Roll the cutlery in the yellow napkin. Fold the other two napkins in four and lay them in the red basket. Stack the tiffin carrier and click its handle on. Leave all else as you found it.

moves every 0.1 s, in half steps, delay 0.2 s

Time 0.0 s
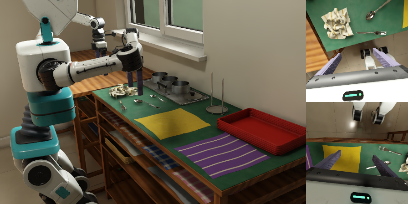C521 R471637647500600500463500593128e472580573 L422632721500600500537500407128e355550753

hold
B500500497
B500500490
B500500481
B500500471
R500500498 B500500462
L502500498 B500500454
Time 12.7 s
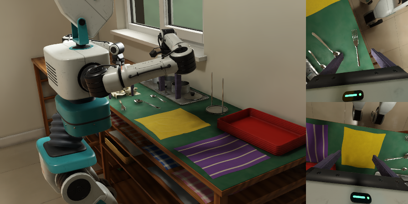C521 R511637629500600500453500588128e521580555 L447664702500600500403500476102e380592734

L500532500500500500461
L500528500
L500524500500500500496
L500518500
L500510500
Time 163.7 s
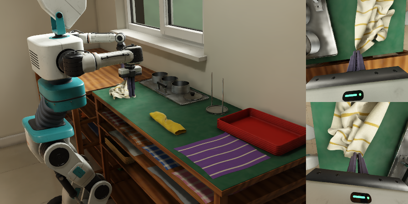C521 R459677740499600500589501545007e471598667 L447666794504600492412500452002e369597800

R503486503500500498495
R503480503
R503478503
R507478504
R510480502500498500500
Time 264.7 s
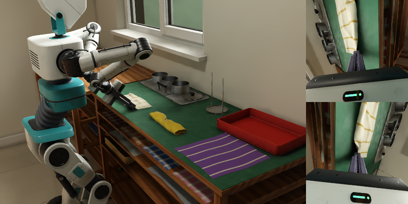C521 R464674689563570534561428533002e481586645 L438674737563570534439572467002e406583775

R500498500500500500522 L500492500500500500522
R500496500 L500486500
L500488500
L500496500
hold
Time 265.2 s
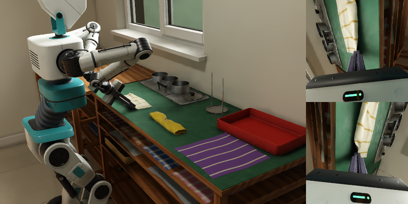C521 R465674689563570534561428533011e481586645 L438672737563570534439572467011e405582775

hold
hold
hold
R498502502497500505500 L498498500497500503500
R496500501493500511500 L495496497496500509500
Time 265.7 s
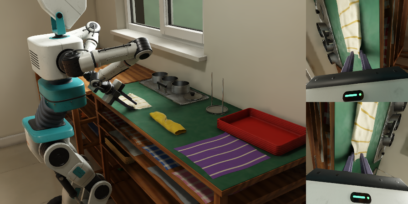C521 R465673689563569535561428533024e481586645 L438672737563570534439572467024e405582775

R491494502490500516500 L493496496493500515500
R491490502489500520500e499456469 L491494494490498518500
R491488504486500524500e501454459 L491492494489498522500
R489488504486500526500e499460459 L492492492489500522500
R489490504486500526500 L492494492487500522500
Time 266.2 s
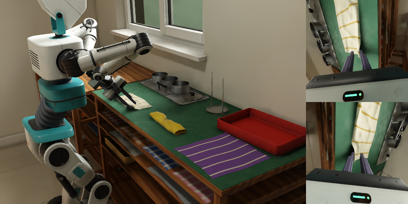C521 R463672689553580528570439538024e482579640 L436671736554579530431561462024e401577778

R491490504486498524500 L492492492487500522500
R491488504487494520500 L496490491486496517500
R495488503488490516503 L500490492487490511503
R501488506489482512500 L501490494489482504500
R504488509490476508504 L505488495490478498504
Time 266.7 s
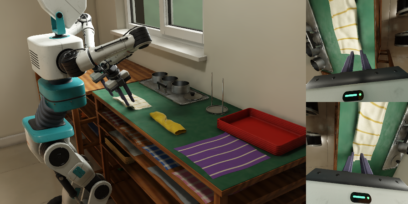C521 R460669691534592518579461547024e481570630 L435669734537591520422542454024e393570783

R510486510491476504500 L508488494491476496500e504496493
R516488512491476504505 L508488492491474496505
R520488513489474504500 L510486490491476496500
R521488515489474504500 L510488490490476498500
R523488515491474504500 L510488490491476496500
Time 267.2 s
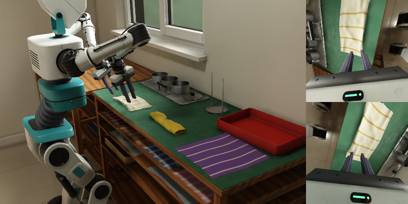C521 R463665693524596515569472567029e480567625 L436665732535592519435538434029e393569783

R523490515490474506504e498494500 L511488488491476496504
R523492515488474506500 L511490486491476496500
R523492517489474504500 L513492489491476496500
R521494517491474504500 L513494489491476496500
R517496514491474504503 L511496486491476496503
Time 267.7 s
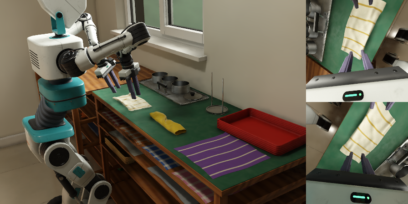C521 R469662698516598510551483584033e480566625 L439662729534592519454534418033e395569781

R515500514491474502500 L511498486489476495500
R513500515493472503500 L509500488489476495500
R509500516495472503500 L509500488491476494500
R508502518495472503504 L511500486492474492504e513502489
R507504522498472502500 L511502486490474492500
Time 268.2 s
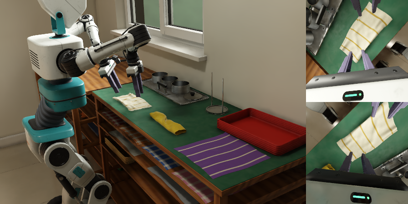C521 R473662702511599506528491596036e481568629 L442661725533593518476526407036e397571780

R505504524498474502500 L511502486489476493500
R503504525497474503500 L510502484491476494500
R503504525495472503504 L510504484491476494504
R500506527495472503500 L512504484489474493500
R499508531497472503500 L511506486489474493500
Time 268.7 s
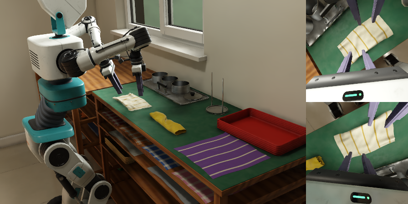C521 R475663708506600505502495600044e481572634 L445662721535592518501519402044e401573777

R497510530498472502500 L510508484492476492500
R497510530498474502504 L512508482492476492504
R495510532497474503500e492510537 L512508482489476493500
R495512532497474503500 L512510482489476493500e513508487
R495512530498476502500 L509510486491478494500e514508485
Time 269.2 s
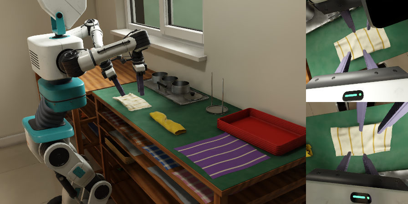C521 R474665716502600502476498597048e480576642 L448664717537591518526509404048e405577774

R495510523498480502500 L507508487493482494500
R496508518498486502500 L504506491495486497500
R497506512500490500503 L504504493497492497503
hold
R500500502500498500500
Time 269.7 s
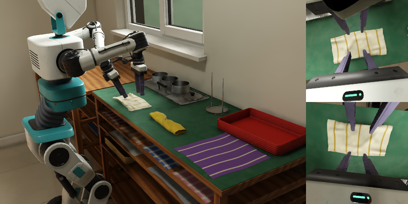C521 R473668723500600500458500591048e478579651 L451666713538591518543501410048e409580770

L500500500500500500500
hold
hold
hold
R500506500 L500506500500498500500
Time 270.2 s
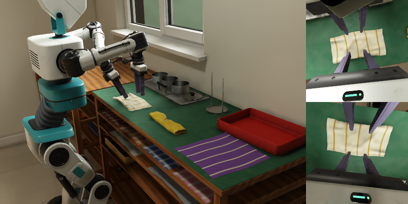C521 R473668724500600500456500590051e478580652 L451666713538591518543500410051e409581770

R500512500 L500514500
R498520500500498500500 L500522498500498500500
R496526499 L500526498500498500500
R497528497500498500500 L500530498500498500500
R497528497500496500500 L498530498500496500500
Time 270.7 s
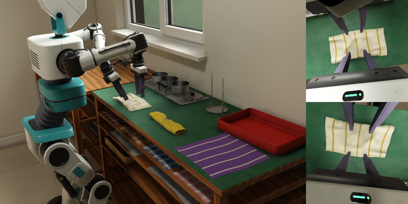C521 R472671724500600500456500590051e478581652 L451670713538591519545500411051e410583769

R498520500 L498520498
R498512500 L498512500500498500497
hold
hold
R500500500500500500497 L500500500500502500508
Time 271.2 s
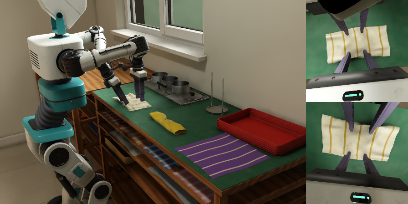C521 R472677723500600500454500589051e478584653 L451675712537591520547500412051e412587768

hold
hold
R500500500500500500508
hold
hold
